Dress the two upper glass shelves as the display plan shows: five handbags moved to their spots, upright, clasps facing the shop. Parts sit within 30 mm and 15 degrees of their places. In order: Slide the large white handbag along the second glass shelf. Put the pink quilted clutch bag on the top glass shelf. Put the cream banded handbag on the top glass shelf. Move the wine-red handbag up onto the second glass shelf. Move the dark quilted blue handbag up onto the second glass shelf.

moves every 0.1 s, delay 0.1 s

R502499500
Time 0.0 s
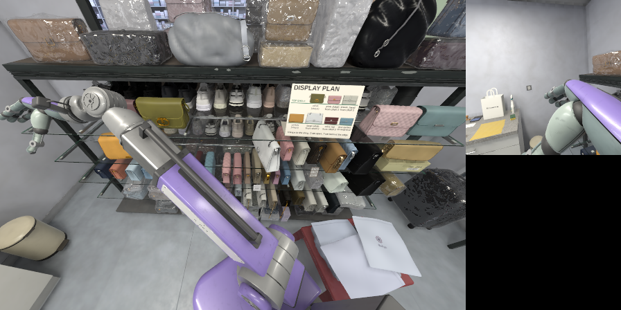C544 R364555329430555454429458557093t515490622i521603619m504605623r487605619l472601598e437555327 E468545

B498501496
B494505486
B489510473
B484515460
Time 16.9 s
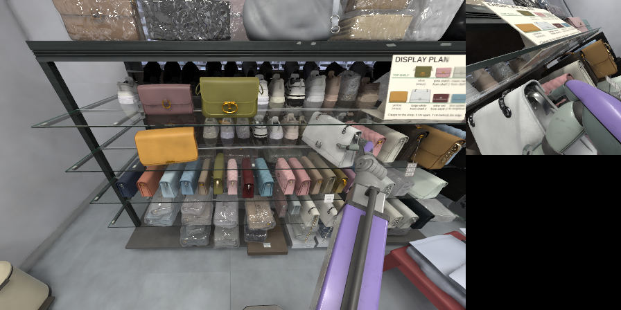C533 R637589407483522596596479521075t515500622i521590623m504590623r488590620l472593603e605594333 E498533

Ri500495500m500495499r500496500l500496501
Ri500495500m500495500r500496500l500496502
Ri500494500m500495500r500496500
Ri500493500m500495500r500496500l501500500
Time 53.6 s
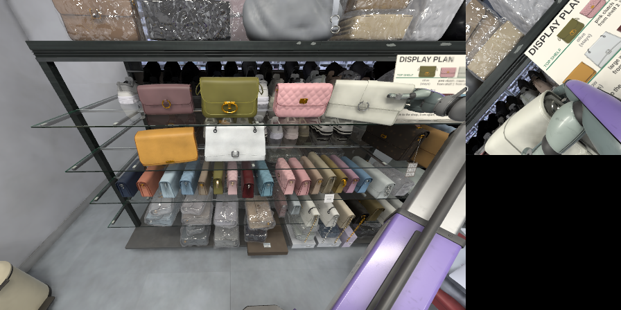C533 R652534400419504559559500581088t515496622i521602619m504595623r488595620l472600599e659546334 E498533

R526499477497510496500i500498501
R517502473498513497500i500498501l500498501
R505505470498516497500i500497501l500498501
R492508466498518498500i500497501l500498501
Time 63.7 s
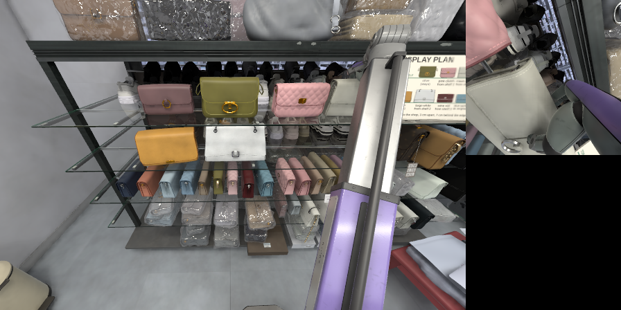C533 R632531421549584523500474597049t516516622i520581624m504579623r487579619l472581606e603511365 E498533

hold
hold
R504499499
R504494497
R504494493499500500500t501538486
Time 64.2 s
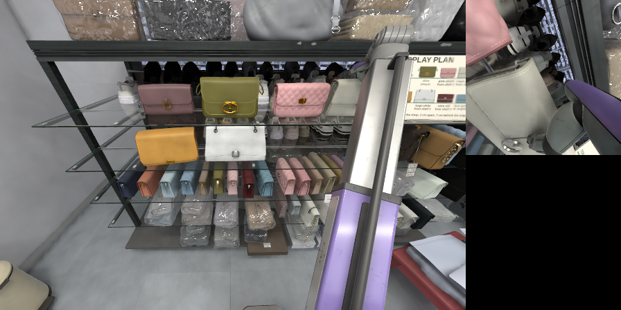C533 R633531421549584523499474597049t516516622i520581624m504579623r487579619l472581606e604510365 E498533

R502495489499500500500
R501500490499500500500t500536486m501488497r501498500
R500504494
R500504501
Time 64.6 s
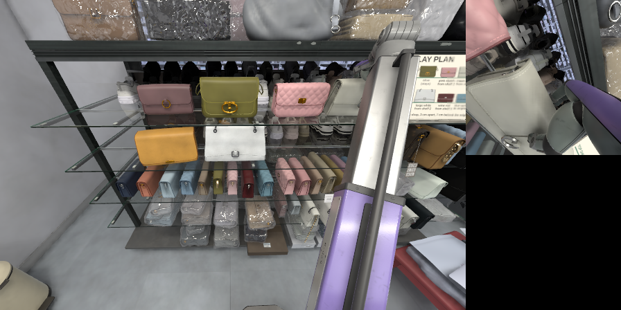C533 R634531417548585522499475597047t516518622i520580624m504579623r488579619l472581606e604510362 E498533

R500505506t500527493i500490500m500491498r500497500l500499501
R500505507t500509498i500496500m500497499r500499500l500500501
Rt501499500i501500500m501500500r500499500
R501504503i500501500m501500500r500500499l500501499
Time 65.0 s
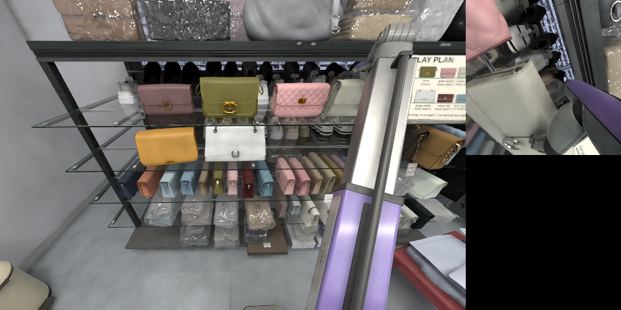C533 R633531419549585522500475597049t513517622i520581624m504580623r487580619l472581607e604510365 E498533

R501502502t502500500m500501500r500501500l500502499
Rt502500500i500501500
Rt502498500i500502500m499503500r500503500l500504499
Rt502493500i501509499m500506500r500506500l500505498
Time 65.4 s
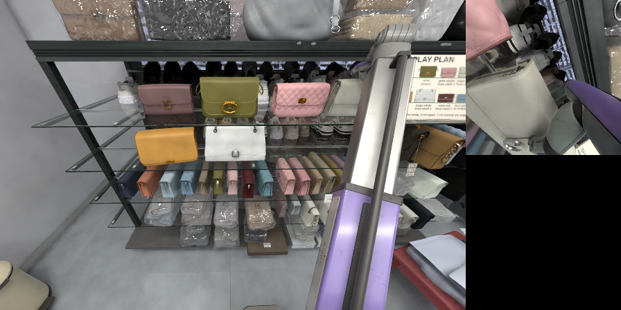C533 R634532420548585521499476597053t514514622i520583623m504582623r487581619l472583606e604511365 E498533

R500500500t501487500i501516497m500509501r500509500l500508497
Rt500487500i501521494m500510500r500510500l500509496
Ri501520494m500508500r500509500l500508497
Ri500511496r500505500l500504499
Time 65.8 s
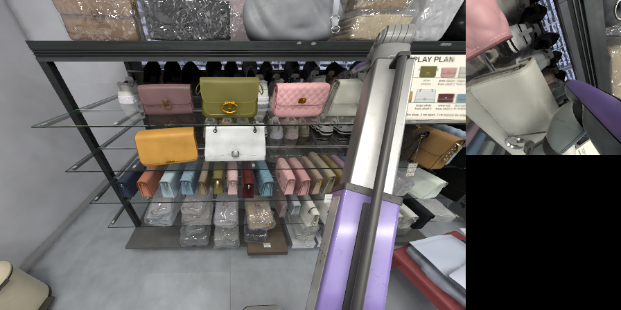C533 R634532420548585521499476597077t516503622i521599621m504591623r487590619l472591603e604511365 E498533

Ri500499500r500503500
Ri499493503r500501500
R500497501502500501500t500498500i500495502m500502500r500502500l500501499
R500494506505499501500i500498501m500503500
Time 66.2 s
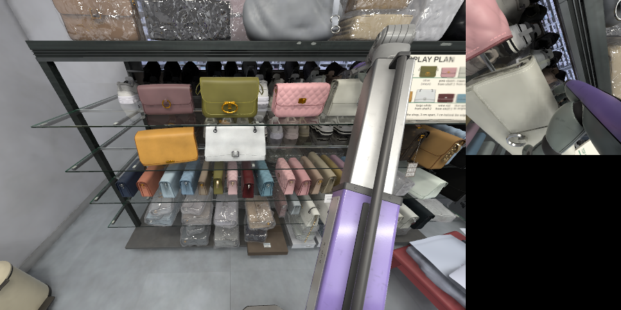C533 R634532420548585522499476597086t515499622i521604619m504596623r487596619l472595602e604511365 E498533

R498490508510499502500i500499500m500502500
R497485507516499503500
R494483500519499503500i500498501
R490483493520501503500i500498501
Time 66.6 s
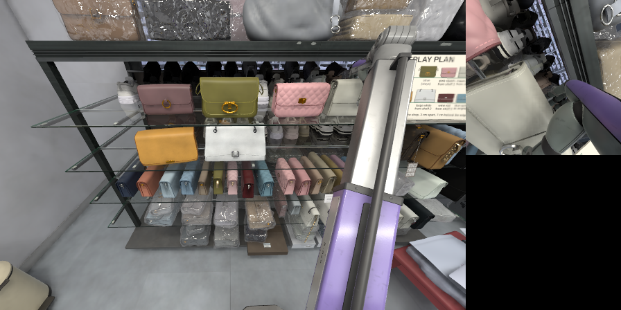C533 R633527423546582535499461592088t515498622i521603619m504598623r487598619l472596601e604513362 E498533

R483487484519505504500i500498501
R476491477518509504500i500498501
R469497470516512504500i500497501
R464503465515514504500
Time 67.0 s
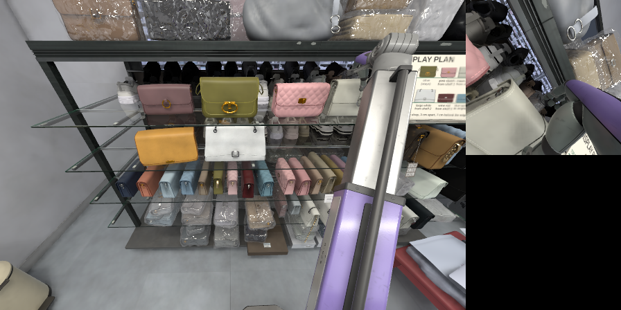C533 R626523418546573551508440579087t515498622i521600620m504598623r487598619l472596601e593520351 E498533

R460511464513515505500i500497501
R457518465510515506500
R455526469506513507500t500501500i500498501m500498500r500499500l500499500
R454531472502512508500t500505500
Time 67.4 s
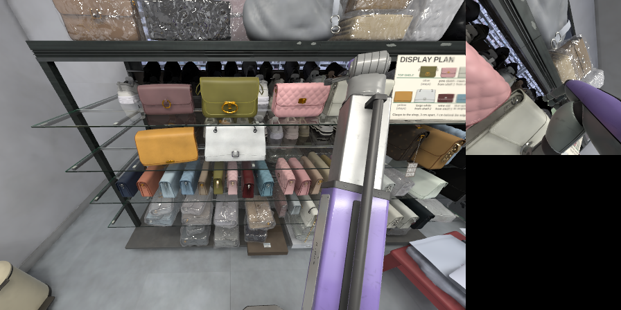C533 R610527405551568553527429565085t515498622i521597621m504598623r487598619l472596601e572532340 E498533

R454534476500510509500t500501500m500499500r500498500
R454534479499509511500t500503500i500498500m500499500l500499501
R454534480498507512500t500508500i500495501m500497500r500498500
R453532481498506513500t499500500i500501500m501500500l499504498
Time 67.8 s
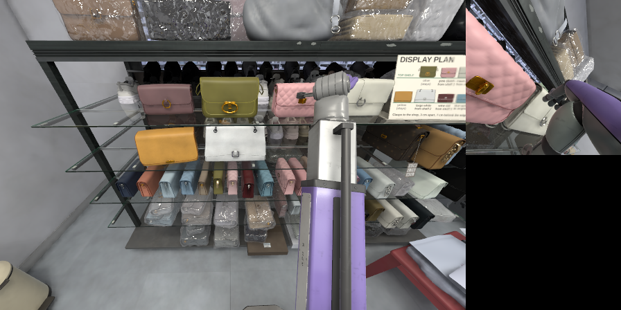C533 R592541396549573548544432559080t516501622i521595622m504596623r487596619l472595602e553541334 E498533

R452530481498506513500t499498500i500500501m500498500l500499500
R451529480499506514500m500499500
R451528479499506515500
R451526479500505515500l500498501
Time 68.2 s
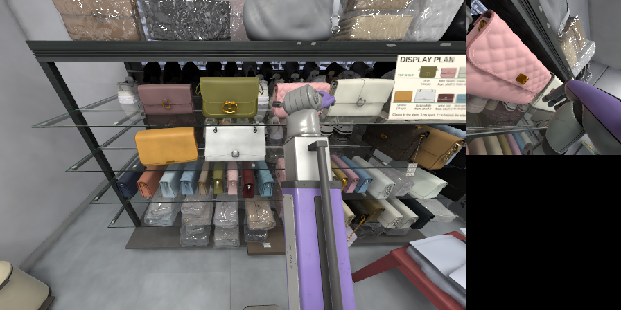C533 R575551389540579545557439555078t515501622i521594622m504594623r487595619l472595602e542546331 E498533

R449525480500504515500l500498501
R448526481501504515500
R448526483501504515500
R448526484502504515500
